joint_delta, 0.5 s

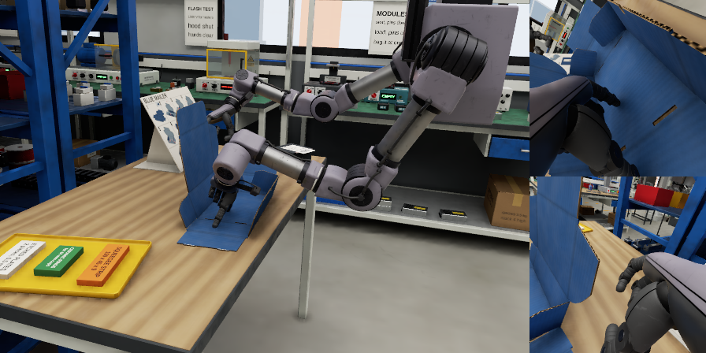R joints 51 11 56 52 -86 -27, 677 -225 143, -17 42 -89, 83 55 10, 28, tips 15 17 109, 24 76 110, 5 44 75, -11 40 66, -27 38 59. L joints 20 -9 89 29 -87 -86, 562 104 16, 33 -2 -94, -8 100 -5, 70, tips 15 12 123, 26 -103 125, 5 -43 75, -11 -40 66, -27 -37 59. Torso joints 444. Base. Camera 215 1202 498, 19 -93 -30, -98 -21 4

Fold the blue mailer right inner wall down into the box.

R351477782506469621499t500500500i500500500m500500500r500500500l500499500 L493498488489510492485t503493502i499511502m500500500r500500500l500500500 T499 B500500500
